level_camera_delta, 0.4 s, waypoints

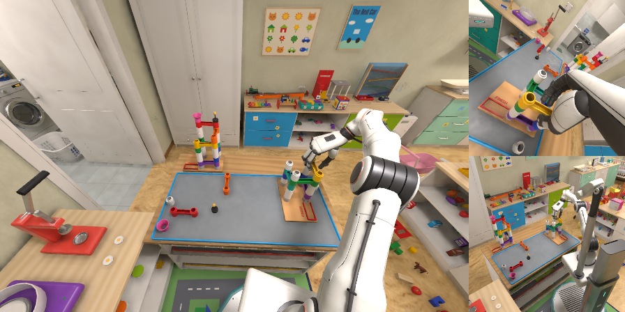R 417 599 576, 0 100 0, -100 0 5, 33, tips 21 39 176, 34 94 178, 9 94 177, -14 58 87, -31 57 79. Base. Camera 1633, 0 68 74, 100 0 0

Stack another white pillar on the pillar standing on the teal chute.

R540480500500521500502t500497500i500502500m500502500r500500505l501500504 B500500500
